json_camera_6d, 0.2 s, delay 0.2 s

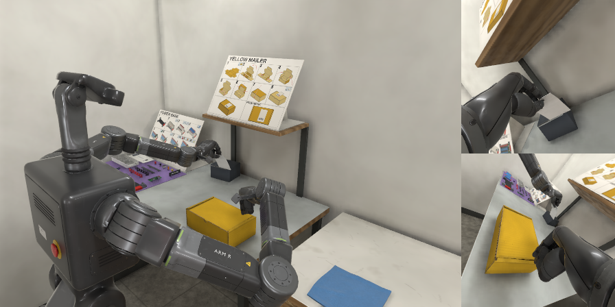R 47 207 1175, -11 80 59, -35 -59 73, 0, tips 21 44 81, 17 48 124, 6 44 74, -10 40 67, -22 39 60. L -61 8 1595, 40 43 81, -37 88 -28, 0, tips 15 -42 123, 21 -52 125, 4 -54 125, -12 -49 121, -27 -50 110. Base. Camera 720, 0 -94 -34
{"right": {"position": [0.047, 0.207, 1.175], "rotation": [-0.931, 0.122, -0.344, -0.347, -0.591, 0.728], "gripper": 0.000, "thumb": [0.021, 0.044, 0.081], "index": [0.017, 0.048, 0.124], "middle": [0.006, 0.044, 0.074], "ring": [-0.010, 0.040, 0.067], "little": [-0.022, 0.039, 0.060]}, "left": {"position": [-0.061, 0.008, 1.595], "rotation": [0.835, 0.188, -0.517, -0.375, 0.882, -0.285], "gripper": 0.000, "thumb": [0.015, -0.042, 0.123], "index": [0.021, -0.052, 0.125], "middle": [0.004, -0.054, 0.125], "ring": [-0.012, -0.049, 0.121], "little": [-0.027, -0.050, 0.110]}, "base": [0.000, 0.000, 0.000]}

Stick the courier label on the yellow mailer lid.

{"right": {"position": [0.047, 0.207, 1.176], "rotation": [-0.931, 0.123, -0.343, -0.346, -0.593, 0.727], "gripper": 0.000, "thumb": [0.022, 0.043, 0.081], "index": [0.017, 0.047, 0.125], "middle": [0.006, 0.044, 0.074], "ring": [-0.010, 0.040, 0.067], "little": [-0.022, 0.039, 0.060]}, "left": {"position": [-0.053, 0.014, 1.539], "rotation": [0.828, 0.195, -0.526, -0.393, 0.871, -0.296], "gripper": 0.000, "thumb": [0.016, -0.052, 0.120], "index": [0.020, -0.045, 0.122], "middle": [0.004, -0.051, 0.124], "ring": [-0.012, -0.049, 0.121], "little": [-0.027, -0.050, 0.110]}, "base": [0.000, 0.000, 0.000]}
